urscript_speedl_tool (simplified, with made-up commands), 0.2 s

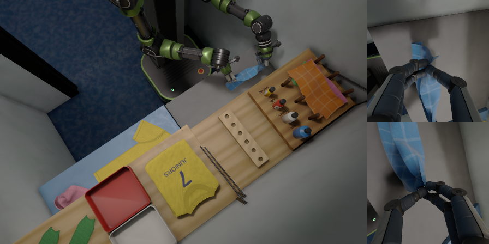R 253 1251 466, 48 80 -37, 25 -52 -82, 0, tips 0 -9 141, 12 4 143, -12 -5 144. L 421 1253 562, 16 98 -15, 32 -19 -93, 0, tips 0 3 142, 12 -7 146, -12 -9 144. Base. Camera 1376, 0 98 19, 100 0 0

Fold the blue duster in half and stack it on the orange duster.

right: speedl(in_tool([0.029, 0.056, -0.061, -0.17, 0.12, 0.05]), a=5)
right: rq_move(255)
right: set_thumb([0.000, 0.000, 0.000])
right: set_index([0.000, 0.000, 0.000])
right: set_middle([0.000, 0.000, 0.000])
left: speedl(in_tool([0.017, 0.019, -0.084, -0.11, 0.08, -0.05]), a=5)
left: rq_move(255)
left: set_thumb([0.000, 0.000, 0.000])
left: set_index([0.000, 0.000, 0.000])
left: set_middle([0.000, 0.000, 0.000])
set_base([0.000, 0.000, 0.00])
